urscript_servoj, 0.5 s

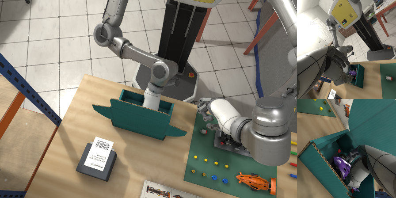R joints 38 18 -59 102 1 -96 51, 610 -49 877, 5 -32 -95, 98 18 0, 69, tips 12 9 134, 26 93 135, 7 94 135, -11 45 67. L joints 78 44 -53 67 129 -105 -97, 656 162 1124, -4 -21 -98, 79 59 -16, 34, tips 14 -26 134, 26 -76 136, 7 -76 135, -11 -43 71. Torso joints 790. Base. Camera 940 4 1747, -42 -6 -90, -27 96 7
servoj([0.6594, 0.3189, -1.0317, 1.7781, 0.0199, -1.6745, 0.8830]) # right
rq_move(86) # right
set_thumb([0.012, 0.009, 0.134]) # right
set_index([0.026, 0.093, 0.135]) # right
set_middle([0.007, 0.094, 0.135]) # right
set_ring([-0.011, 0.045, 0.067]) # right
servoj([1.3610, 0.7692, -0.9301, 1.1714, 2.2566, -1.8254, -1.6850]) # left
rq_move(171) # left
set_thumb([0.014, -0.026, 0.134]) # left
set_index([0.026, -0.076, 0.136]) # left
set_middle([0.007, -0.076, 0.135]) # left
set_ring([-0.011, -0.043, 0.071]) # left
set_torso([0.790])
set_base([0.000, 0.000, 0.0000])

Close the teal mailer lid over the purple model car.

servoj([0.6780, 0.3184, -1.0054, 1.8194, 0.0387, -1.7263, 0.8621]) # right
rq_move(90) # right
set_thumb([0.012, 0.010, 0.134]) # right
set_index([0.025, 0.092, 0.135]) # right
set_middle([0.007, 0.093, 0.135]) # right
set_ring([-0.011, 0.043, 0.071]) # right
servoj([1.3614, 0.7255, -0.9341, 1.1280, 2.2314, -1.8106, -1.6908]) # left
rq_move(177) # left
set_thumb([0.014, -0.029, 0.134]) # left
set_index([0.026, -0.074, 0.135]) # left
set_middle([0.007, -0.075, 0.135]) # left
